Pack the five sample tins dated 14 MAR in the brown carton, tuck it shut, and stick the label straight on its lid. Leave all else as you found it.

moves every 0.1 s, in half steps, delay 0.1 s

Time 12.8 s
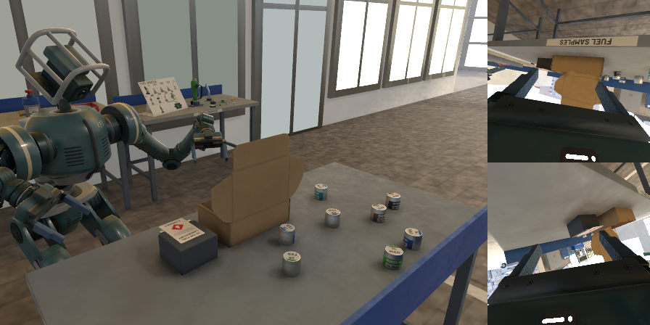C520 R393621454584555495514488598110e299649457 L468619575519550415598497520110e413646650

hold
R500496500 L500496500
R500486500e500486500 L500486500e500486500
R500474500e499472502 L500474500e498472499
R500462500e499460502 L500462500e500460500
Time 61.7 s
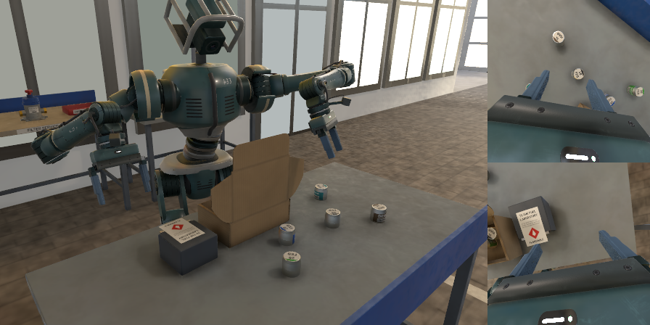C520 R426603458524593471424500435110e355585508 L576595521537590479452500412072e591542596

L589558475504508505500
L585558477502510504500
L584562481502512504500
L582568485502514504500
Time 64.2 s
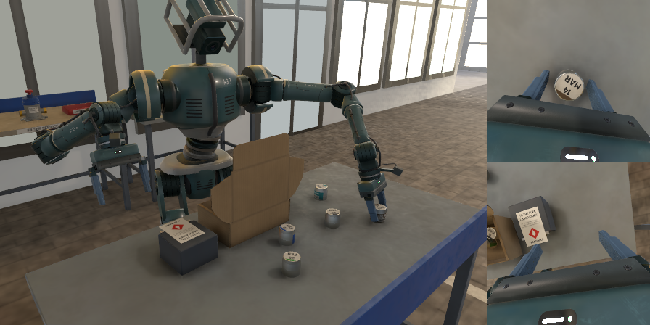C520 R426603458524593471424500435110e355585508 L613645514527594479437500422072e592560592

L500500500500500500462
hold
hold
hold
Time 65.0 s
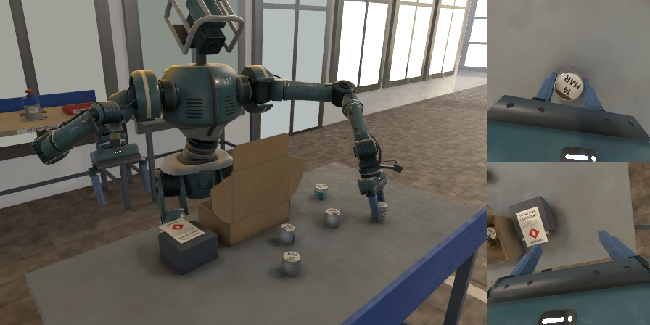C520 R426603458524593471424500435110e355585508 L613641514527594479437500422045e593559593

L455418525500492500500e501474540
L436430535500488500500e500480544
L423444543500486500500
L417456549500486500500
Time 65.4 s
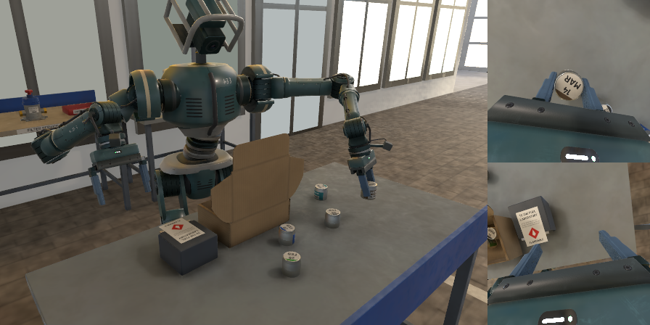C520 R426603458524593471424500435110e355585508 L602625520528594480442500418045e593553602

L414464552500484500500
L411468552500484500500
L410470554502484501500
L407472549502488501500
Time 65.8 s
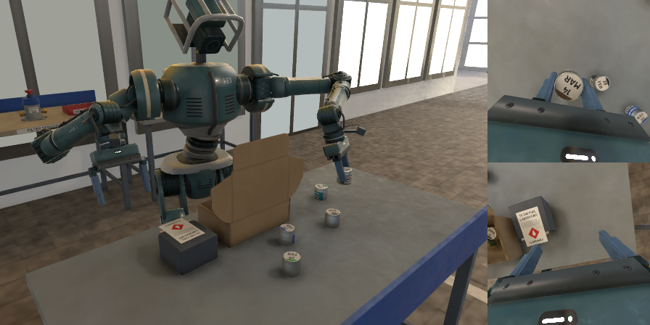C520 R426603458524593471424500435110e355585508 L584617531530594483452500412045e592553609

L405476538e500488483
L399482522500502500500e503482458
L393488505500510500500e502480428
L392496490502516501500e497480400
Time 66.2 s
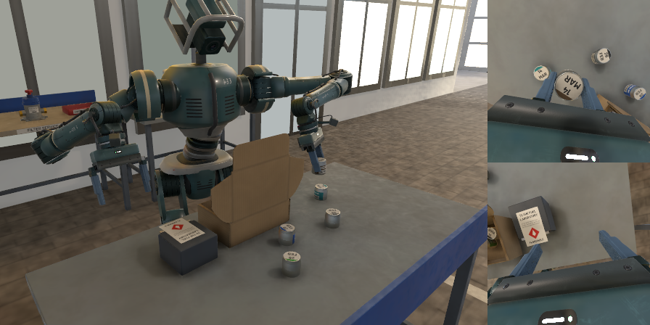C520 R426603458524593471424500435110e355585508 L563613538531594484453500411045e593550606

L393502478502522501500e492482387
L393506471500526503500e479486380
L394508467499528502500e467490376
L396510463499528502500e456494376
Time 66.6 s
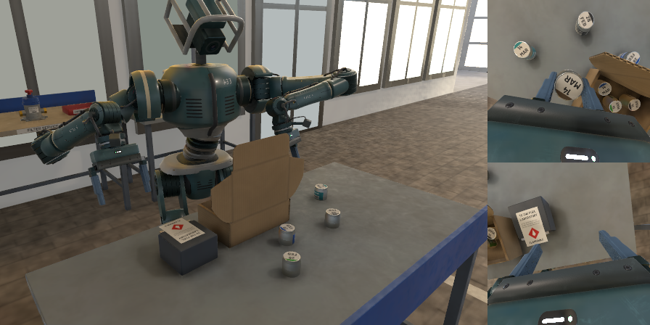C520 R426603458524593471424500435110e355585508 L540613533528594479440500420045e590547583

L397512462500530500500e448500380
L398518460500530500500e436508386
L402524462499530502500e438514404
L415530467500526503500
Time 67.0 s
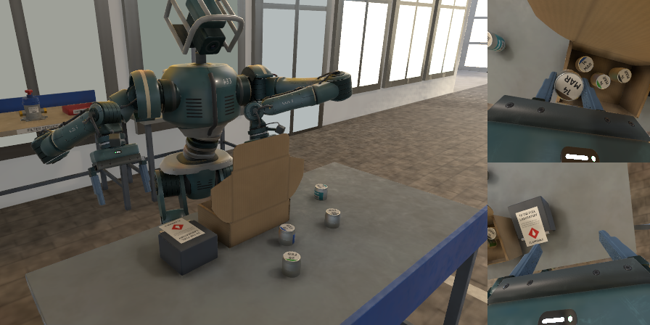C520 R426603458524593471424500435110e355585508 L519616525523594474424501435045e579547557

L439534476499520502500
L468524487
L489508495500504500500
hold
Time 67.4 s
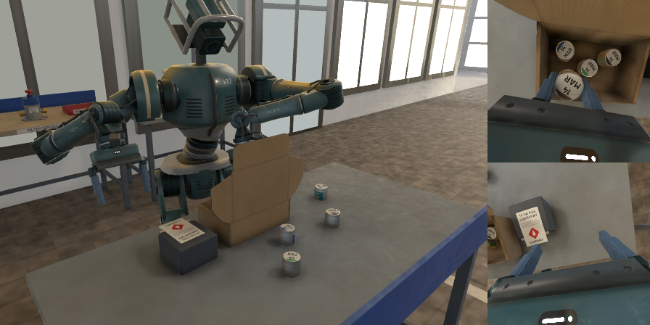C520 R426603458524593471424500435110e355585508 L508622521519594471417500444045e569551545

hold
L502528501
L502556501
L499572502e491542491
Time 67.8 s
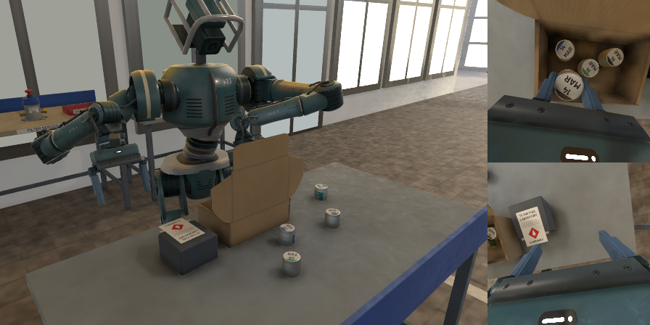C520 R426603458524593471424500435110e355585508 L508626521519594472417500445045e569552544

L499570502e493538493
L500560500
L500546500
L499536502
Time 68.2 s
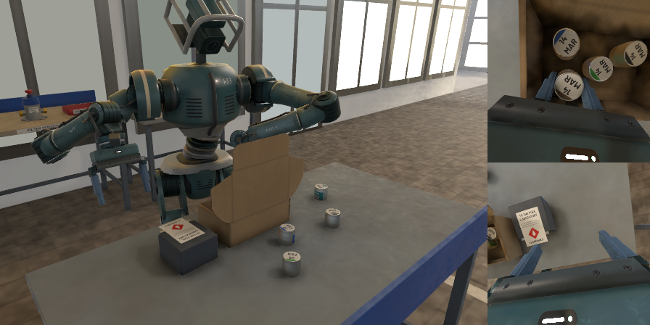C520 R426603458524593471424500435110e355585508 L508640521519594472417500444045e567561543

L499526502
L500512500
L500504500500500500511
hold
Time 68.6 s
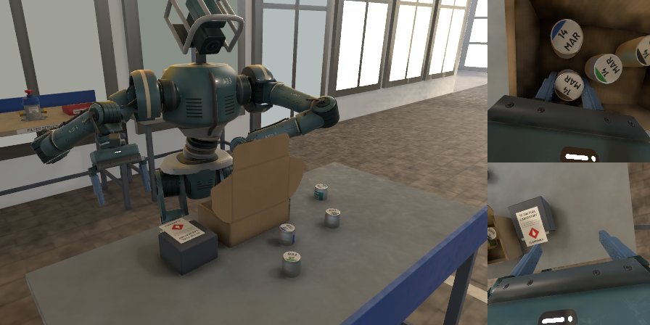C520 R426603458524593471424500435110e355585508 L508644521519594472417500444046e566565543

hold
hold
L500494500
L500470500
L503442500e508460503
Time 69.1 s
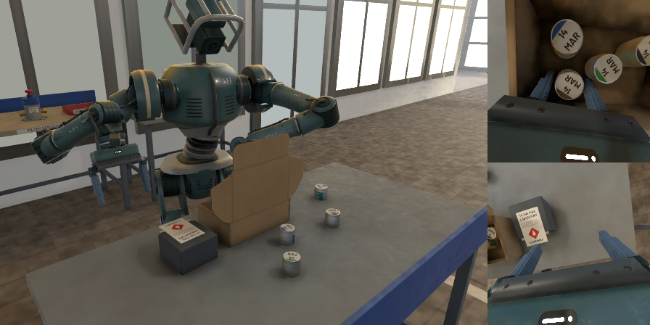C520 R426603458524593471424500435110e355585508 L508644521519594472417500444056e566565543

L510418500e519440511
L520406499e529434525
L536406501e540436543
L550408501e546434560
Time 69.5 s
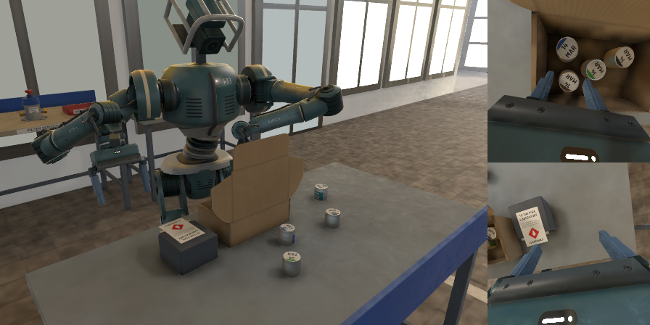C520 R426603458524593471424500435110e355585508 L510628521519594472417500445056e570554545

L562414502498500499500
L569416502
L574422503
L578426504500502497500
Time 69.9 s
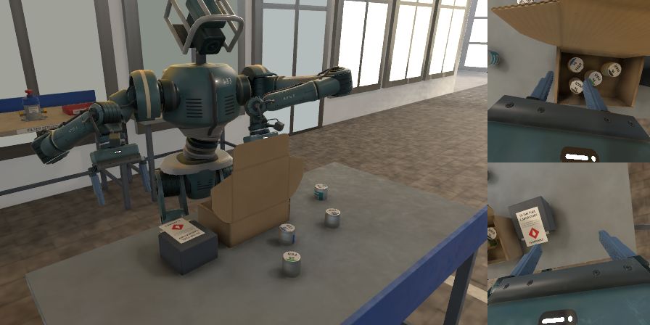C520 R426603458524593471424500435110e355585508 L522609521519594471417500445056e581542561

L581430506500506497500
L582436509498510499516
L588446511498516499500
L594458510497522498500
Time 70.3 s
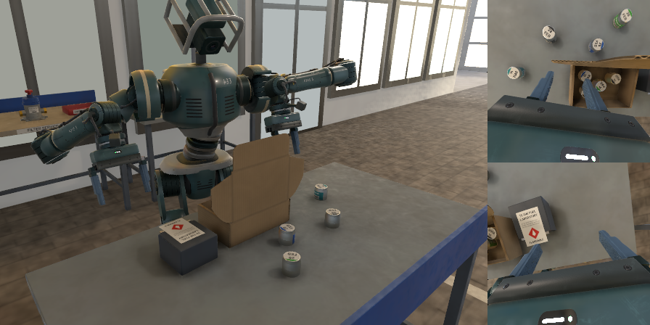C520 R426603458524593471424500435110e355585508 L539594523518593469414499448059e589539583

L597482505497526498500
L600504497500530497500
L598522486500526497500
L597532478498522499500
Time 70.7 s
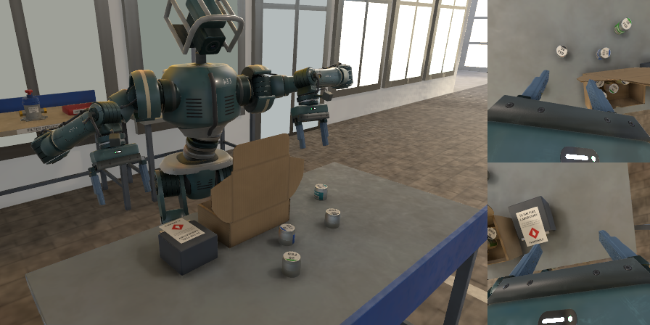C520 R426603458524593471424500435110e355585508 L559589524513592464406499465072e592546606

L595538474497518498500
L591540471497514498500e498506513
L580538473498510499500e500500500
L566530476498508499500e501504491
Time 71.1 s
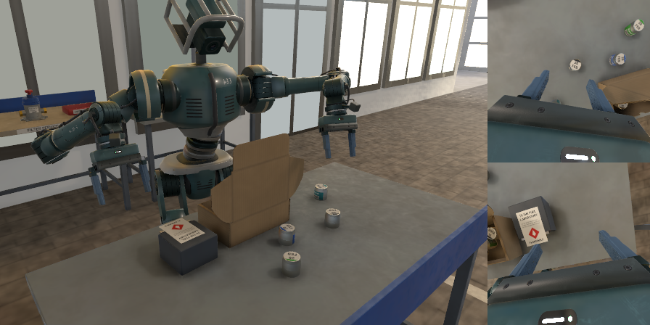C520 R426603458524593471424500435110e355585508 L579597519508592461402499478072e592550613

L536518487
hold
hold
hold
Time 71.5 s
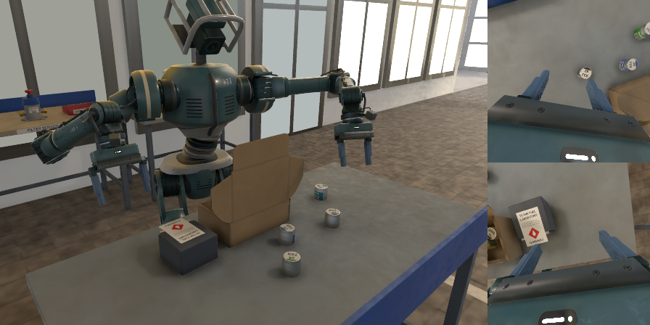C520 R426603458524593471424500435110e355585508 L589601516507591460402500481072e592551612

hold
hold
B498498503
B491492513
B481484527
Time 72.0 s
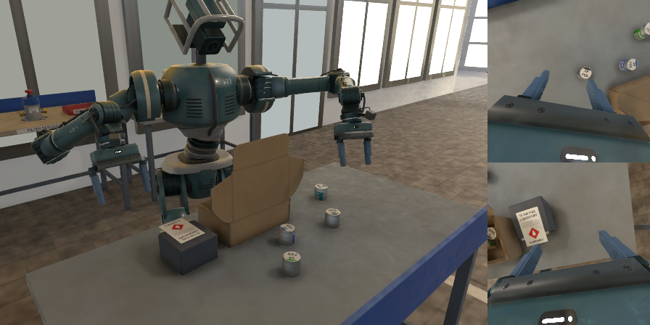C520 R426603458524593471424500435110e355585507 L589601516507591460402500481072e592551612

B472475540
B466470548
B463467552
B463467552
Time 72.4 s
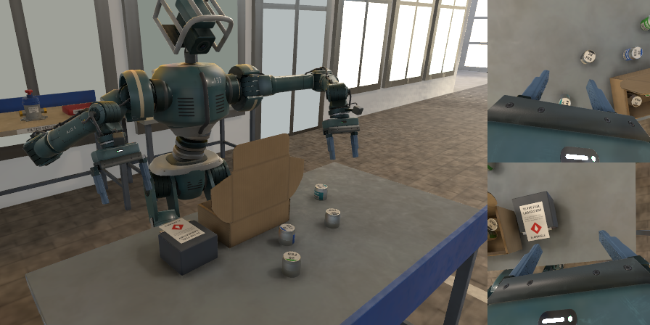C520 R427603461527593474431500427110e351585502 L582601536512591461404500471072e575551632

B467470548
L501500498 B473476540
B482484527
B491492513
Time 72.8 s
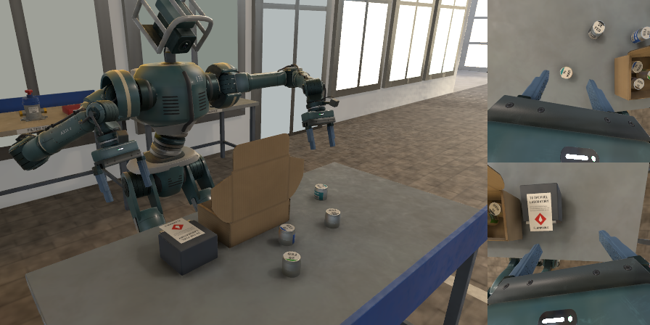C520 R427603465531593478442500418110e346585495 L570600561517591463409500458072e550551654

hold
hold
hold
hold
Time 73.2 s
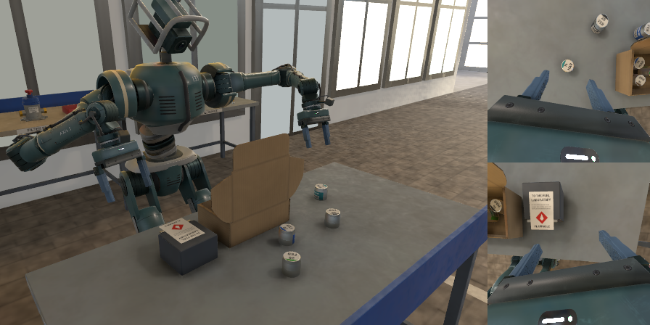C520 R427603465531593479444500417110e345585493 L568601564518591463410500456072e546551658

hold
hold
L506526492502490501500
L510554485503480502500
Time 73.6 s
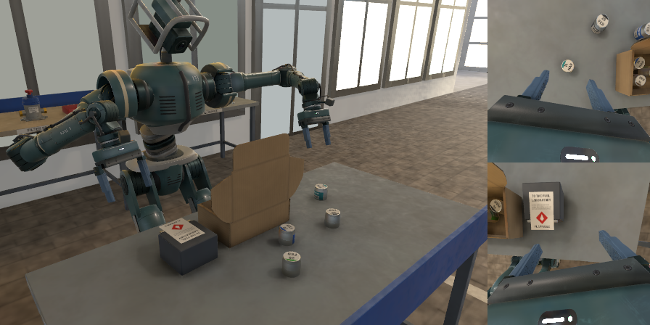C520 R427603465531593479444500417110e345585494 L569601564518591464411500455072e546551657

L513576478503472502500
L513584475504468501500
L510582473506466502500
L510570473505468503500
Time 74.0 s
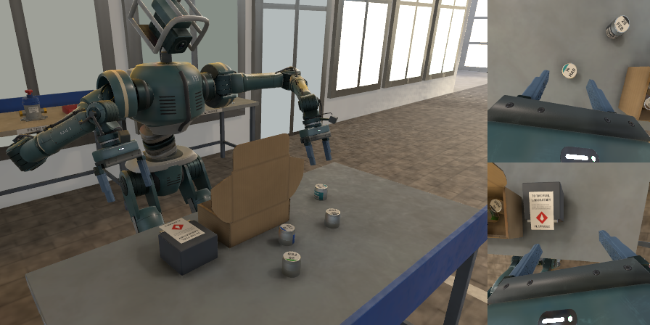C520 R427603465531593479444500417110e345585494 L571617559523593471422500437072e549552649

L508558479503472502500e511508449
L508548486502478501500e508506461
L504528491500488500500
hold
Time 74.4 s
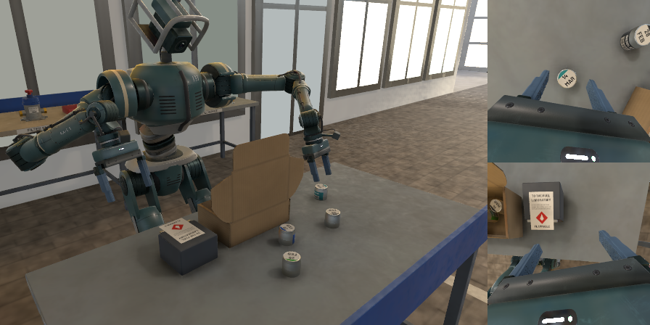C520 R427603465531593479444500417110e345585494 L573629555526594478435500424072e552555638

hold
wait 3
L502500501
hold
hold
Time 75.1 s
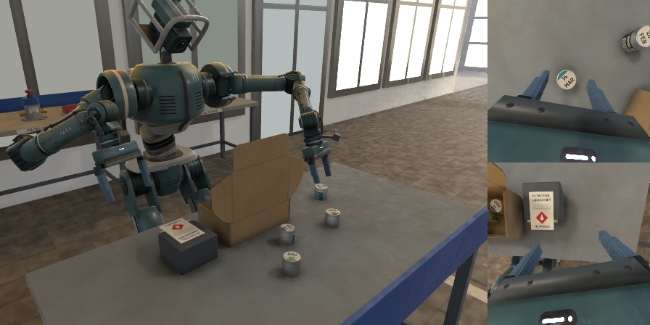C520 R427603465531593479444500417110e345585494 L573629555527594478435500424072e552555637

hold
L500528500
L500556503
L500564503
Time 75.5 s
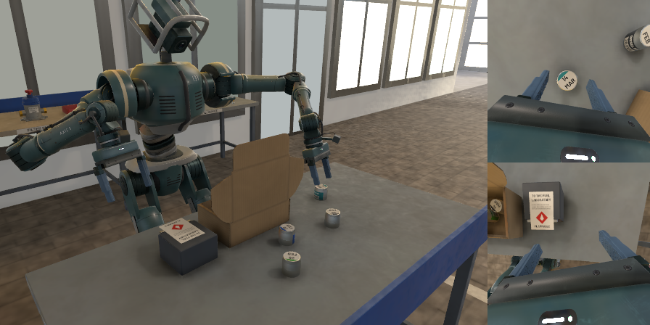C520 R427603465531593479444500417110e345585494 L573633555526594478436500424072e552556637

L500550500499500502500
L498538499
L499528502
L499516502
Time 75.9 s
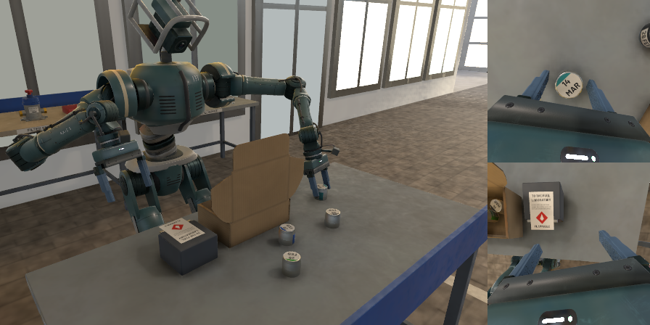C520 R427603465531593479444500417110e345585494 L573643555526594478436500424072e552560635

hold
hold
L501500498500500500460
L500500500500500500460
L500500500500500500460
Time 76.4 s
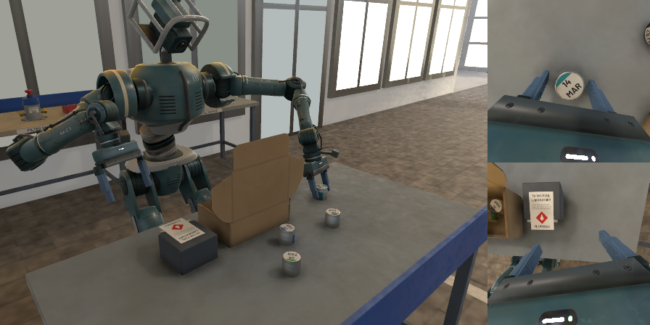C520 R427603465531593479444500417110e345585494 L573645555526594478436500423070e552561634

hold
hold
hold
L500496500
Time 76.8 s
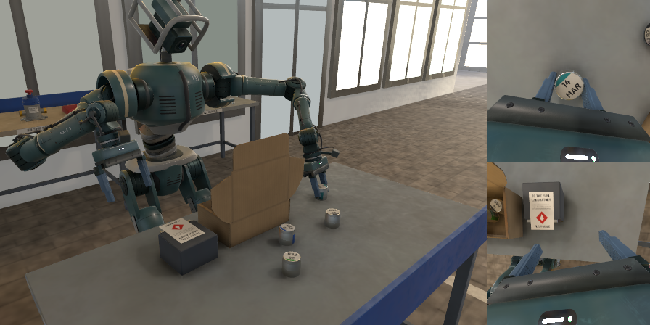C520 R427603465531593479444500417110e345585494 L573645555526594478436500423045e552561634

L500470500e501480506
L496440495
L476426483
L452426471
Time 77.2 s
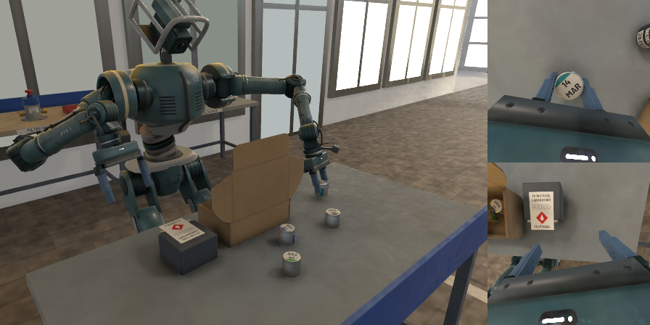C520 R427603465531593479444500417110e345586493 L573639555526594478436500424045e552558635

L432436457
L423450450501502498500
L416462445e502478442
Re499498502 L417468448
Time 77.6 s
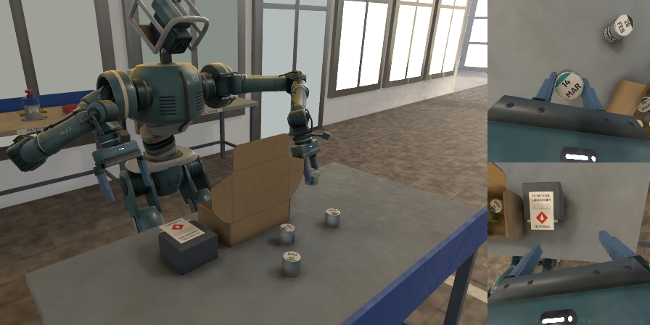C520 R427603465531593479444500417110e345586493 L560625547526594478435500424045e552554630

L413470446
L413472446
L410478446499502502500
L410476446
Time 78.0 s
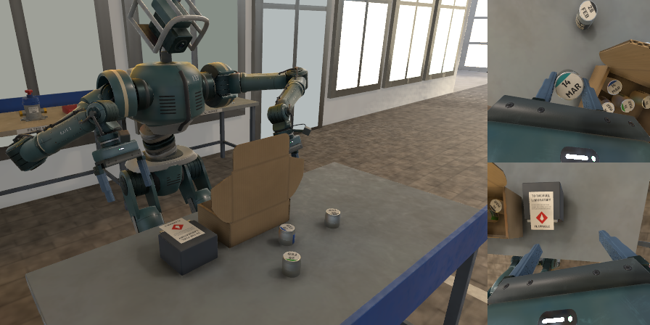C520 R427603465531593479444500417110e345585494 L542619535526594478435500424045e552549615

L411482449500502500500
L409490448
L409496445e463496410
L410500444e456496410
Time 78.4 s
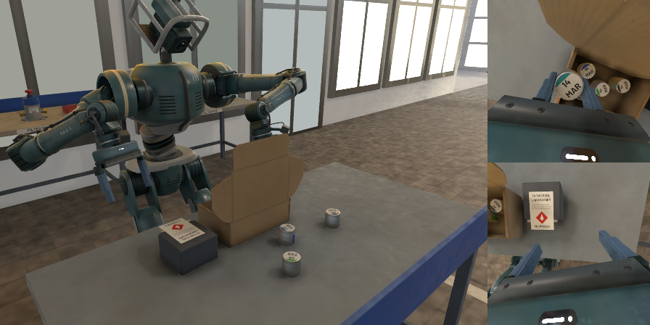C520 R427603465531593479444500417110e345585494 L523615524526594478434500425045e547549598

L413502443498502499500
L413504443
L414506442499502502500
L414512442499502502500e437510426
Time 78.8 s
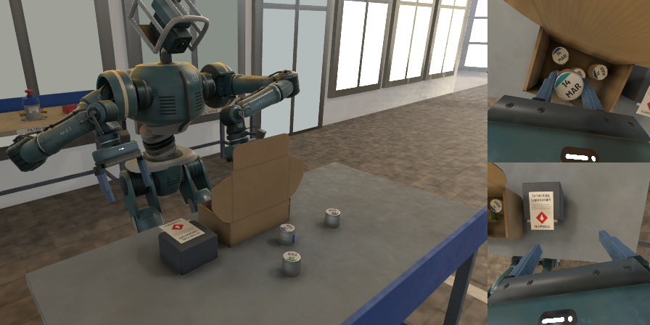C520 R427603465531593479444500417110e345585493 L504616512526594477433501425045e537549580

L427524454
L447530465498502499500
L472522480
hold
